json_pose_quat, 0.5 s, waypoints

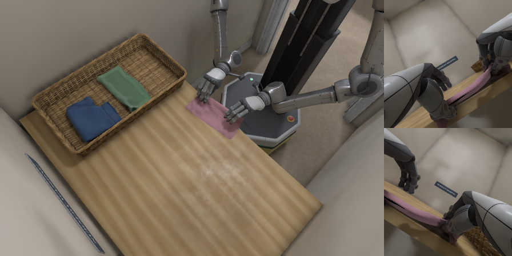R 568 9 30, 75 25 -61, 61 12 79, 0, tips 17 41 136, 26 54 136, 8 54 137, -11 52 132. L 534 147 31, 79 -7 -61, -61 -2 -79, 49, tips 13 -15 134, 25 -80 135, 6 -80 135, -11 -80 132. Base. Camera 1070 496 1089, -31 -34 -89, -80 60 6
{"right": {"position": [0.568, 0.009, 0.030], "rotation": [0.244, 0.555, 0.706, 0.366], "gripper": 0.000, "thumb": [0.017, 0.041, 0.136], "index": [0.026, 0.054, 0.136], "middle": [0.008, 0.054, 0.137], "ring": [-0.011, 0.052, 0.132]}, "left": {"position": [0.534, 0.147, 0.031], "rotation": [0.286, -0.630, 0.640, -0.335], "gripper": 0.049, "thumb": [0.013, -0.015, 0.134], "index": [0.025, -0.080, 0.135], "middle": [0.006, -0.080, 0.135], "ring": [-0.011, -0.080, 0.132]}, "base": [0.000, 0.000, 0.000]}

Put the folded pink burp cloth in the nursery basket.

{"right": {"thumb": [0.020, 0.063, 0.128], "index": [0.022, 0.042, 0.131], "middle": [0.006, 0.046, 0.133]}, "left": {"position": [0.529, 0.147, 0.028], "gripper": 0.040, "index": [0.025, -0.072, 0.135], "middle": [0.006, -0.070, 0.135], "ring": [-0.011, -0.070, 0.132]}}
